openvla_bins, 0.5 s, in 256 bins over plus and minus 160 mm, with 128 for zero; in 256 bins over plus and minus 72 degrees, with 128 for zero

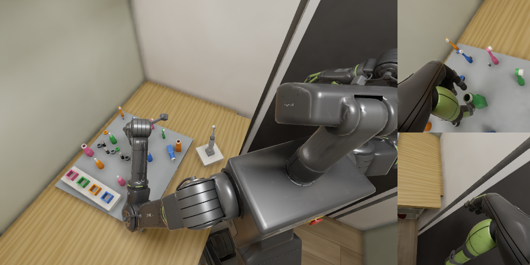R 436 -132 735, -5 58 81, -57 -68 45, 96, tips 15 -12 123, 21 106 124, 4 106 125, -13 107 122, -28 104 102. L -256 22 891, -4 58 81, 59 67 -45, 16, tips 15 -25 125, 15 -69 126, 6 -43 74, -10 -40 66, -22 -39 60. Base. Camera 848, 5 -58 -81

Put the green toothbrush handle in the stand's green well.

128 128 128 128 128 128 255 128 128 128 128 128 128 128 128 128 128 128 128 128 128 128 127 134 136 128 128 128 0 128 125 127 128 135 127 128 128 128 128 128 128 128 128 128 128 128 128
